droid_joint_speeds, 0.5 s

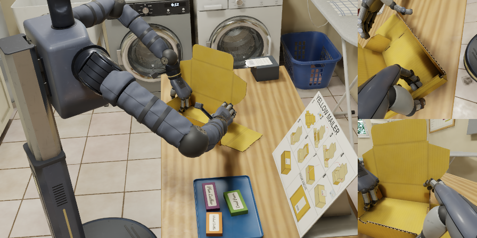R joints 42 48 -78 89 -17 8 119, 530 -98 69, 0 73 -68, 93 25 27, 96, tips 15 -36 106, 21 130 107, 4 131 109, -13 131 105, -31 125 83. L joints 88 27 -128 90 -87 32 166, 491 114 36, -9 30 -95, -27 91 31, 24, tips 14 -31 124, 23 -70 126, 6 -69 125, -10 -41 62, -21 -40 56. Torso joints 753. Base. Camera -311 -1394 1084, 39 74 -55, 86 -51 -7

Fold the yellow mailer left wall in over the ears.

[0.07, -0.01, -0.10, -0.03, 0.02, 0.00, 0.05, 0.00, 0.000, 0.000, 0.000, 0.000, 0.000, 0.000, 0.000, 0.000, 0.000, 0.000, 0.000, 0.000, 0.000, 0.000, 0.000, 0.00, 0.00, 0.00, 0.00, 0.00, 0.00, 0.00, 0.76, 0.003, 0.001, 0.000, 0.000, 0.000, 0.000, 0.000, 0.000, 0.000, 0.000, -0.001, 0.002, 0.000, -0.001, 0.003, 0.000, 0.000, 0.000, 0.000]
